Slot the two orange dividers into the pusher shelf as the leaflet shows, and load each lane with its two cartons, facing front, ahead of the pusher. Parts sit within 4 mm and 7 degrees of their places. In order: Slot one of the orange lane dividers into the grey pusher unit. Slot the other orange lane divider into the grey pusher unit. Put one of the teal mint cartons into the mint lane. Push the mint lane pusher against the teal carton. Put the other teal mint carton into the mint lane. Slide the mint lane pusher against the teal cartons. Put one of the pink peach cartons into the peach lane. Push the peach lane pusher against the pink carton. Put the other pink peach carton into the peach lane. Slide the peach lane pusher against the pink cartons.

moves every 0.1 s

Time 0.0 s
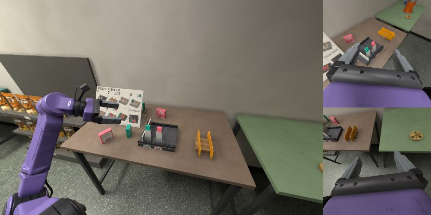C533 R648584253498557582600501502094e609606156 L453577354582542538536513408094e391618283 E529533

hold
B504500505
B516500518
B531501536
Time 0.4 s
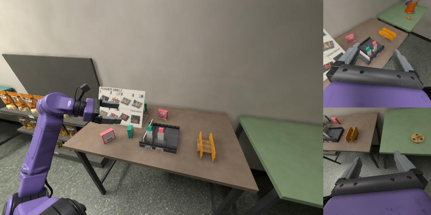C533 R648584254498556583600501502094e608606155 L453576355582542538536513408094e392619285 E529533

R502502507 L501503506 B544502552
L501503507 B553503561
R500501506 L499502504 B557503565
B556503565
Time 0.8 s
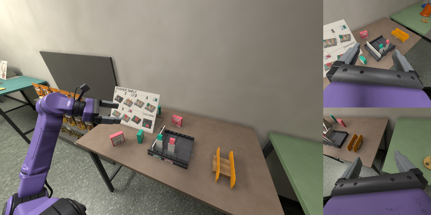C533 R648585253498557582600501502094e608605156 L452577354582542538536513408094e390618282 E529533

B551503559
B541502547
B528501531
B513501514
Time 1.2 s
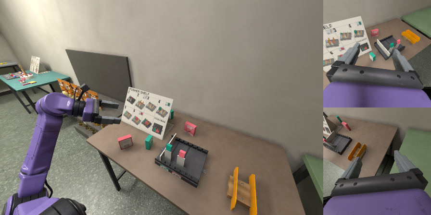C534 R648585253498557582600501502094e608605153 L452577354582542538536512408094e390618281 E529533

R499498493 L500497495
hold
hold
hold
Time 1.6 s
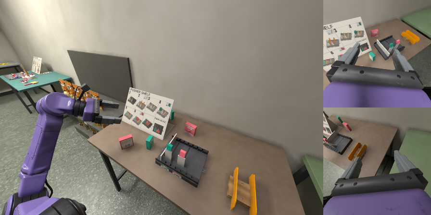C533 R648584253498556583600501502094e609606157 L453576355582542538536513408094e391618284 E529533

hold
hold
hold
hold
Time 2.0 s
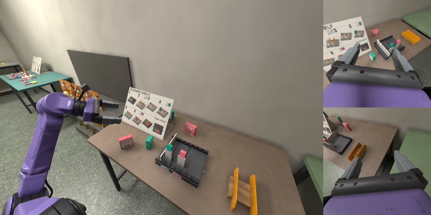C533 R648584253498557582600501502094e609605156 L453576354582542538536513408094e391618283 E529533

hold
hold
hold
hold
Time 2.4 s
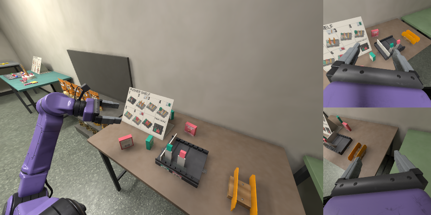C533 R648585253498557582600501502094e609606156 L453577354582542538536513408094e391618283 E529533

B500500500 E499501
E484509
E455525
E424543
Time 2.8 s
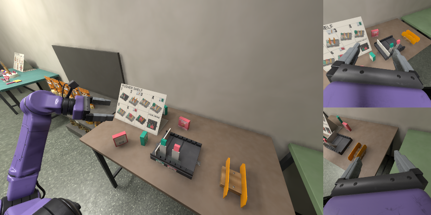C535 R646584263493557582600501508094e613605163 L445576351580542543542513410094e387617276 E525535

E403554
E402555
E422544
hold
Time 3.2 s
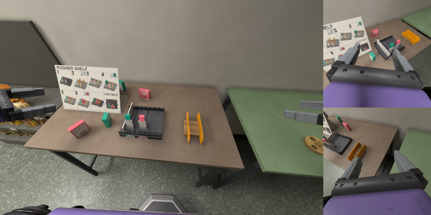C549 R618578322459557572587501549094e629599218 L398570320555542572575513435094e377612228 E501549

hold
hold
hold
hold
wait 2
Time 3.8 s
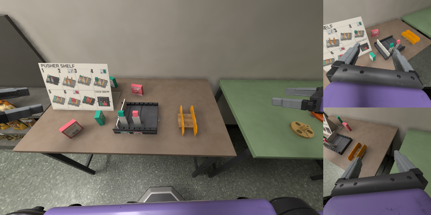C550 R614578328456557570585501552094e629599224 L394570316552542575578513439094e377611223 E498550

L501494488500500498500
L502487474500499495500
L504477454500499491500
L506471438500498488500
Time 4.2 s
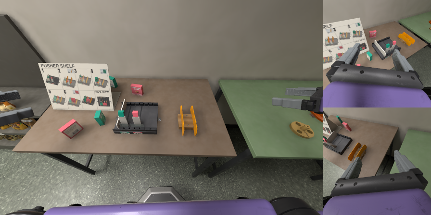C551 R614578328456557570585501552094e629599224 L394565306553539575579508440094e378613221 E498550

L508469428500498487500
L510471424500498487500e512514492
L513476421501497488500e512514492
L516480418501496488500e512513494
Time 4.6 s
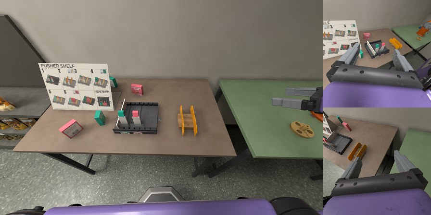C551 R614578328456557570585501553094e629598224 L398555281555530578582496443094e382618219 E498550

L520485418502495489500e512514497
L524490419503494491500e511512500
L528496422505493493500e510512503
L530501425508492494500e509511507
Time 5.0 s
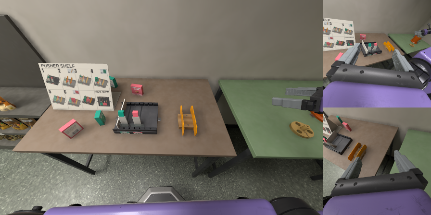C550 R614577328456557570585501553094e629599224 L405552254551520584586491450094e386623219 E498550

L532505430513491495500e509512513
L532509435519491497460
L531511442527490499460
L527512448533490502464
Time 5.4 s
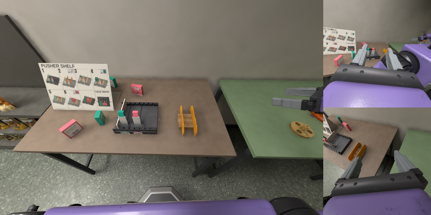C550 R614578328456557570585501552094e629599224 L416554232540497591591499460054e389627224 E498550

L522512454539489504500
L516512459543489505500
L510512462546488505500
L506514464547488504500e506495555
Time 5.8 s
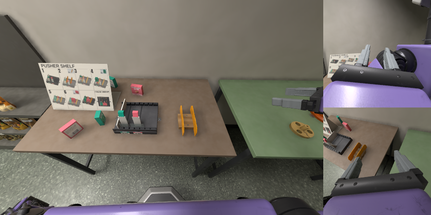C550 R614578328456557570585501552094e629599224 L420558220530460587595517475040e390628240 E498550

L502516465548487503500e507491555
L499519466548487501500
L497523467548488498500
L495528468547488495500
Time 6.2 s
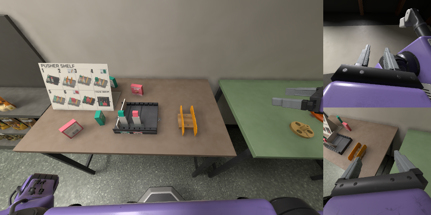C550 R614578328456557570585501552094e629599224 L420565207519416550597525506040e392623258 E498550

L493534469547489492500
L492540471546490490500
L492547475546492487500
L492553480546494485500
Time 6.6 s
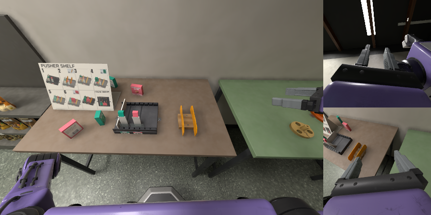C550 R614578328456557570585501552094e629599224 L418576198506400507597507524040e394613273 E498550

L492559487545497482500e512465538
L492564494544499481500
L494568503544502479500
L497572511544505478500
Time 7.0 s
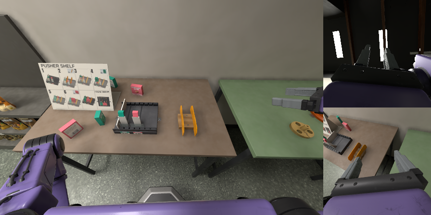C551 R614578328456557570585501552094e629599224 L416597195485411456594474521040e398601285 E498550

L501574520544508477500
L506574528543510477500
L511573538542511476500
L517572546541512476500
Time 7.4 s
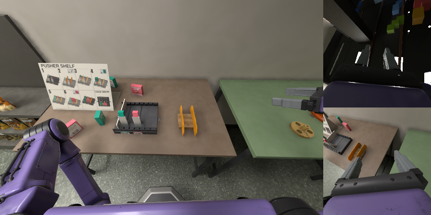C551 R614578328456557570585501552094e629599224 L418625205456457421581443486040e404590293 E498550

L524568552541513477500
L531562556540513478500
L539555560539513478500
L546549562537513478500
